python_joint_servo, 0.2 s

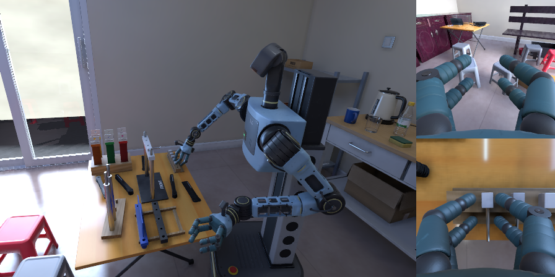R joints 29 85 -74 92 -87 18 -107, 418 -471 505, 46 13 -88, 28 -96 0, 24, tips 18 -20 131, 19 20 131, -19 20 131, -19 -20 131. L joints -53 3 -5 136 85 44 7, 337 354 687, 78 62 -7, 62 -78 0, 35, tips 19 26 131, 19 -26 131, -19 -26 131, -19 26 131. Torso joints 469. Base. Camera 390 944 1303, -10 -91 -40, -99 8 6
right.servo_j([0.511, 1.481, -1.297, 1.598, -1.511, 0.307, -1.868])
right.gripper.move(0.024)
right.move_thumb(0.018, -0.020, 0.131)
right.move_index(0.019, 0.020, 0.131)
right.move_middle(-0.019, 0.020, 0.131)
right.move_ring(-0.019, -0.020, 0.131)
left.servo_j([-0.928, 0.051, -0.084, 2.365, 1.492, 0.764, 0.122])
left.gripper.move(0.035)
left.move_thumb(0.019, 0.026, 0.131)
left.move_index(0.019, -0.026, 0.131)
left.move_middle(-0.019, -0.026, 0.131)
left.move_ring(-0.019, 0.026, 0.131)
torso.move(0.469)
base.move(0.000, 0.000, 0.000)

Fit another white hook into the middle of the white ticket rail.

right.servo_j([0.501, 1.458, -1.302, 1.571, -1.503, 0.294, -1.884])
right.move_thumb(0.018, -0.021, 0.131)
right.move_middle(-0.019, 0.019, 0.131)
right.move_ring(-0.019, -0.019, 0.131)
